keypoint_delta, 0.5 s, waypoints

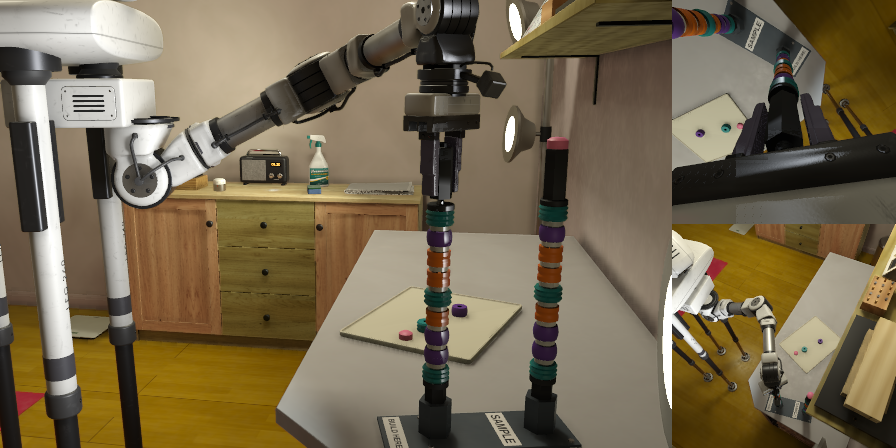R 140 130 854, -1 100 0, -69 -1 -73, 38. Base. Camera 499, 0 21 98, 100 1 0

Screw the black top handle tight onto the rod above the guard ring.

R499500500444499513560500487 B500500500
